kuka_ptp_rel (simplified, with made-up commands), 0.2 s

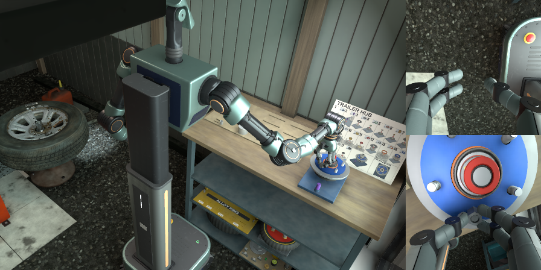R joints 17 51 78 45 -99 99, 458 -580 981, -3 -7 -100, -33 -94 8, 9, tips 0 -14 146, 12 13 146, -12 12 147. L joints -32 8 72 0 -41 89, 105 331 593, -2 12 -99, -8 -99 -12, 30, tips 0 24 145, 12 -23 147, -12 -23 147. Torso joints 821. Base. Camera -843 -799 2028, 64 46 -62, 61 -79 6

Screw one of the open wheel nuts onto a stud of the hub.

R: PTP_REL {A1 -1.19, A2 2.09, A3 -1.11, A4 2.33, A5 2.48, A6 -14.54}
R: GRIP(0.0)
R: SET_thumb({thumb_x 0.0, thumb_y 1.1, thumb_z -1.0})
L: PTP_REL {A1 0.08, A2 0.02, A3 -0.07, A4 0.06, A5 -0.04, A6 -0.05}
L: GRIP(29.7)
